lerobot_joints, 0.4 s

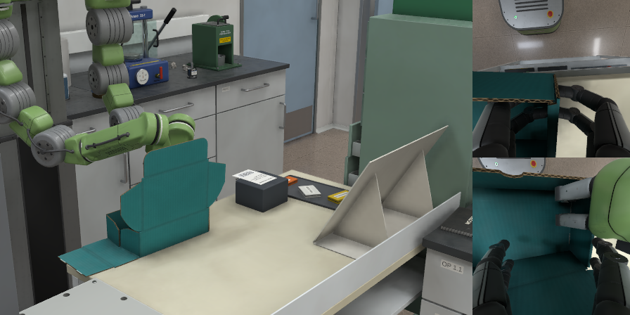R joints -20 15 24 72 147 131 72, 538 32 892, 3 27 -96, 10 96 28, 126, tips 18 -74 147, 18 73 147, -18 74 147, -18 -74 147. L joints -12 -9 43 72 131 134 47, 474 111 833, 0 0 -100, 10 100 0, 5, tips 19 11 129, 18 -10 129, -18 -10 129, -18 12 130. Torso joints 736. Base. Camera 1729 -1087 1607, -62 71 -33, 75 66 0
{"right_j1.pos": -19.7, "right_j2.pos": 15.3, "right_j3.pos": 24.4, "right_j4.pos": 72.2, "right_j5.pos": 146.8, "right_j6.pos": 131.4, "right_j7.pos": 72.4, "right_grip.pos": 100, "right_thumb_x.pos": 18.3, "right_thumb_y.pos": -74.3, "right_thumb_z.pos": 146.7, "right_index_x.pos": 18.4, "right_index_y.pos": 73.3, "right_index_z.pos": 147.0, "right_middle_x.pos": -18.4, "right_middle_y.pos": 74.1, "right_middle_z.pos": 146.5, "right_ring_x.pos": -18.4, "right_ring_y.pos": -73.5, "right_ring_z.pos": 146.7, "left_j1.pos": -12.3, "left_j2.pos": -9.2, "left_j3.pos": 43.3, "left_j4.pos": 71.8, "left_j5.pos": 130.6, "left_j6.pos": 133.7, "left_j7.pos": 47.2, "left_grip.pos": 4, "left_thumb_x.pos": 18.8, "left_thumb_y.pos": 11.4, "left_thumb_z.pos": 128.8, "left_index_x.pos": 18.4, "left_index_y.pos": -9.7, "left_index_z.pos": 129.4, "left_middle_x.pos": -18.4, "left_middle_y.pos": -9.8, "left_middle_z.pos": 129.5, "left_ring_x.pos": -18.4, "left_ring_y.pos": 12.3, "left_ring_z.pos": 130.4, "t1.pos": 735.9, "forward.pos": 0.0, "left.pos": 0.0, "turn_left.pos": 0.0}

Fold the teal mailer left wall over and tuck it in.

{"right_j1.pos": -20.2, "right_j2.pos": 15.0, "right_j3.pos": 24.0, "right_j4.pos": 72.8, "right_j5.pos": 146.7, "right_j6.pos": 129.8, "right_j7.pos": 73.2, "right_grip.pos": 100, "right_thumb_x.pos": 18.3, "right_thumb_y.pos": -74.9, "right_thumb_z.pos": 146.2, "right_index_x.pos": 18.4, "right_index_y.pos": 73.3, "right_index_z.pos": 146.7, "right_middle_x.pos": -18.4, "right_middle_y.pos": 73.6, "right_middle_z.pos": 146.6, "right_ring_x.pos": -18.4, "right_ring_y.pos": -73.9, "right_ring_z.pos": 146.3, "left_j1.pos": -12.3, "left_j2.pos": -9.1, "left_j3.pos": 43.1, "left_j4.pos": 71.7, "left_j5.pos": 130.7, "left_j6.pos": 133.6, "left_j7.pos": 47.4, "left_grip.pos": 0, "left_thumb_x.pos": 18.8, "left_thumb_y.pos": 8.1, "left_thumb_z.pos": 127.2, "left_index_x.pos": 18.9, "left_index_y.pos": -5.8, "left_index_z.pos": 127.6, "left_middle_x.pos": -17.4, "left_middle_y.pos": -6.0, "left_middle_z.pos": 127.7, "left_ring_x.pos": -18.4, "left_ring_y.pos": 11.3, "left_ring_z.pos": 130.0, "t1.pos": 735.8, "forward.pos": 0.0, "left.pos": 0.0, "turn_left.pos": 0.0}
